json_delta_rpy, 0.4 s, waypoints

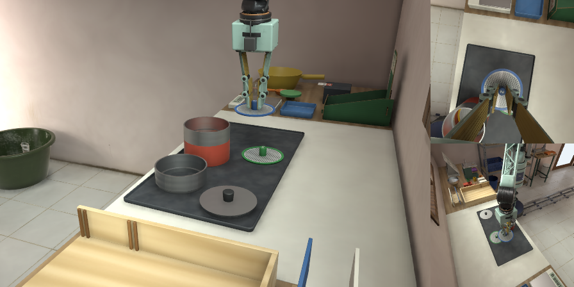R 842 -583 147, 10 -2 -100, 0 -100 2, 20. Base. Camera -283 -877 487, 86 33 -39, 36 -93 1

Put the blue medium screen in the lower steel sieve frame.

{"arm": {"position": {"x": -135.5, "y": 99.9, "z": -0.2}, "rotation": {"roll": 0.7, "pitch": 1.3, "yaw": 0.0}, "grip": 0.00}, "base": {"forward": 0.0, "left": 0.1, "turn_left": 0.0}}
